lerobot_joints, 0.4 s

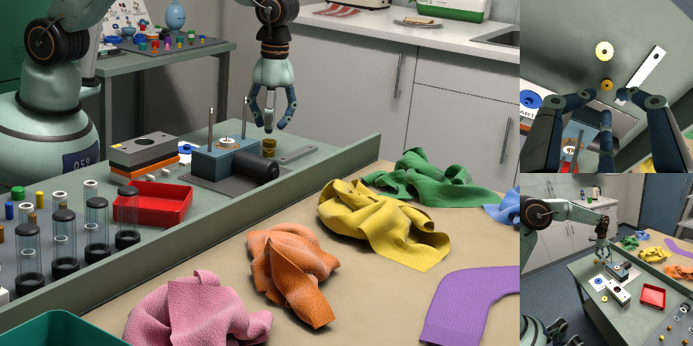R joints 2 27 78 0 63 9, 551 -17 75, 1 -1 -100, 98 -19 1, 35, tips 0 -25 147, 22 13 147, -22 12 147. Torso joints 148. Base. Camera 1171 -1480 570, -37 86 -36, 91 42 6
{"j1.pos": 1.6, "j2.pos": 26.6, "j3.pos": 78.5, "j4.pos": 0.0, "j5.pos": 63.0, "j6.pos": 9.2, "grip.pos": 24, "thumb_x.pos": 0.0, "thumb_y.pos": -25.3, "thumb_z.pos": 146.7, "index_x.pos": 21.9, "index_y.pos": 12.6, "index_z.pos": 146.8, "middle_x.pos": -22.1, "middle_y.pos": 12.5, "middle_z.pos": 146.7, "t1.pos": 148.3, "forward.pos": 0.0, "left.pos": 0.0, "turn_left.pos": 0.0}

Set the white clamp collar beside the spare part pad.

{"j1.pos": 1.6, "j2.pos": 26.1, "j3.pos": 77.8, "j4.pos": 0.0, "j5.pos": 64.3, "j6.pos": 9.2, "grip.pos": 25, "thumb_x.pos": 0.0, "thumb_y.pos": -26.4, "thumb_z.pos": 146.7, "index_x.pos": 22.9, "index_y.pos": 13.6, "index_z.pos": 146.8, "middle_x.pos": -22.2, "middle_y.pos": 13.5, "middle_z.pos": 146.9, "t1.pos": 148.3, "forward.pos": -0.1, "left.pos": 0.1, "turn_left.pos": 0.0}
